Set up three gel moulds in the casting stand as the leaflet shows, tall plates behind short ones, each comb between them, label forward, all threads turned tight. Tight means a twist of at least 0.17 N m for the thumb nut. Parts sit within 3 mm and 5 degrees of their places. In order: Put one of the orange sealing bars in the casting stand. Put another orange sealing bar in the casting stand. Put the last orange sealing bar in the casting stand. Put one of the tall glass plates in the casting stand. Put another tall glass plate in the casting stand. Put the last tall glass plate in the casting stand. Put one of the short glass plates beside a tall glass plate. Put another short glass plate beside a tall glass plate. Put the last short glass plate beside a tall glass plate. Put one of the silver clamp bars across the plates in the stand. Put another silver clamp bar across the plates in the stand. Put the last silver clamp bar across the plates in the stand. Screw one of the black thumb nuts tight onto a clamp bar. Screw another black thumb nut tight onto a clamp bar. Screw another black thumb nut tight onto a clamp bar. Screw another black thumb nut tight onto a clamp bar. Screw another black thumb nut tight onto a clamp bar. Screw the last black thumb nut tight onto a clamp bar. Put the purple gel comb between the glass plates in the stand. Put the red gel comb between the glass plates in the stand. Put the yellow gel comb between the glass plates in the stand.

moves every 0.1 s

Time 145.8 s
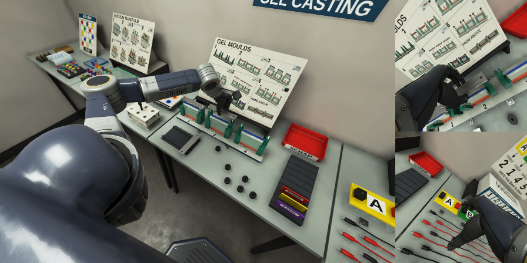C549 R637606261500600500560500580096t515488623i521606624m504606625r487607622l472604602e610595173 L529620384500600499439499421024t515473624i524434625m506435625r490457556l478458551e438568340 E537549

hold
hold
hold
L499501500
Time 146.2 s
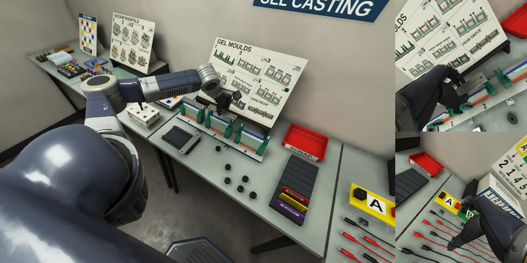C549 R637606261500600500560500580096t515488623i521606624m504606625r487607622l472604602e610595174 L529620384500600499439499420024t515473624i524434625m506435625r490457556l478458551e438568340 E537549

L499503500
L499505500
L499505500
L499505500
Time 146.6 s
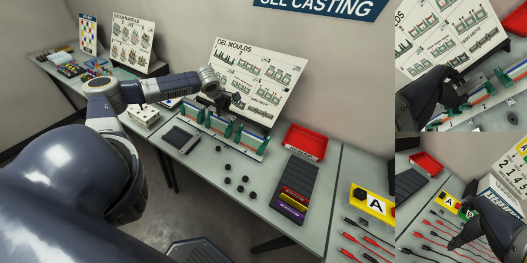C549 R637605261500600500560500580096t515488623i521606624m504606625r487607622l472604602e610595174 L529623385500600499439499420024t515473624i524434625m506435625r490457556l478458551e438569340 E537549

L499505499
L499505499
L499504499
L499504500
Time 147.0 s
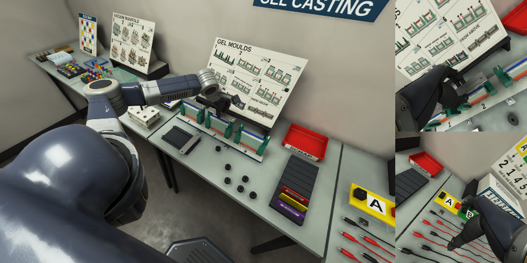C549 R637605261500600500560500580096t515488623i521606624m504606625r487607622l472604602e610595174 L529625385500600499439499420024t515473624i524434625m506435625r490457556l478458551e438571340 E537549

L500505500
L500505499
L499503499
hold
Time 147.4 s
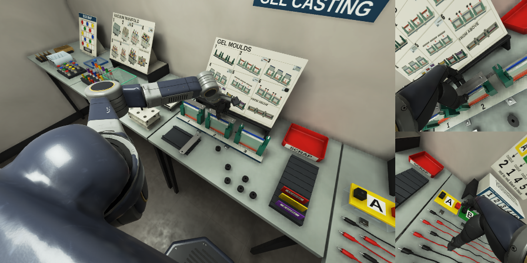C549 R637606261500600500560500580096t515488623i521606624m504606625r487607622l472604602e610595174 L529627385500600499439499420024t515473624i524434625m506435625r490457556l478458551e438572340 E537549

hold
hold
Lt500486497i499506499m500508497
Lt500498500i500501500m500501500
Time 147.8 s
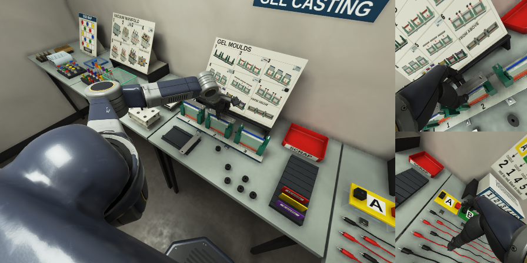C549 R637606261500600500560500580096t515488623i521606624m504606625r487607622l472604602e610595174 L529627385500600499439499420024t515474624i524434625m506435625r490457556l478458551e438572340 E537549

Lt500501500i500499500m500499500
Lt500502500i500497500m500497500
Lt500503500i500496500m500496500
Lt500503500i500496500m500496500
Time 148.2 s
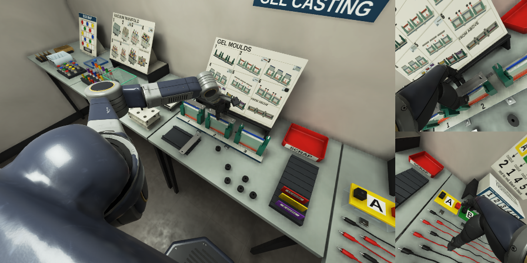C549 R637606261500600500560500580096t515488623i521606624m504606625r487607622l472604602e610595174 L529627385500600499439499420031t515477625i524430625m506431626r490457556l478458551e438572340 E537549

Li500498500m500496500r500500501l500500501
Li500499500r500500503l500501504
Li500499500r500501503l501503504
Lr500502507l500501504
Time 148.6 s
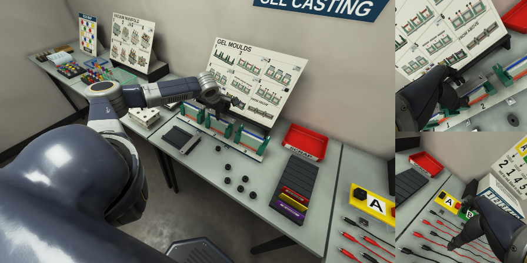C549 R637605261500600500560500580096t515488623i521606624m504606625r487607622l472604602e610595174 L529627385500600499439499420035t515478625i524429625m506428625r490458559l478460554e438572340 E537549

Ll500500502
L499498499r500500504l500500502
L499496499500501499500t500501500i500499500m500499500r500500502
L498490498500502500500r500500502l501500502
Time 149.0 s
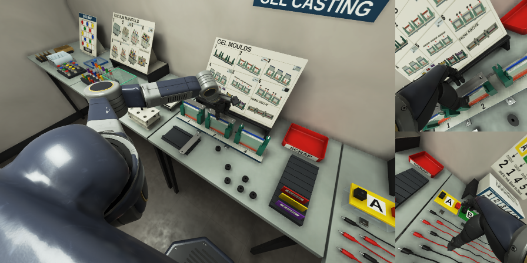C549 R637606261500600500560500580096t515488623i521606624m504606625r487607622l472604602e610595174 L529626385500600499439499421036t515479625i524428625m506427626r490459565l478460557e438572339 E537549

L494485496500506500500i500499500e493491498
L484485491500514500500l500500502e481491492
L476489487500522500500
L472498485500528500500
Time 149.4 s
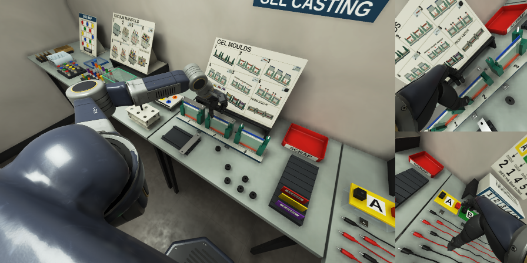C549 R637606261500600500560500580096t515488623i521606624m504606625r487607622l472604602e610595174 L521621381500600500421499439037t515479625i524427625m506427626r490460566l478460559e430569336 E537549

L472507484500531500500l501501501
L475513485500532499500
L478516486500532500500
L479517486500532500500e497517493
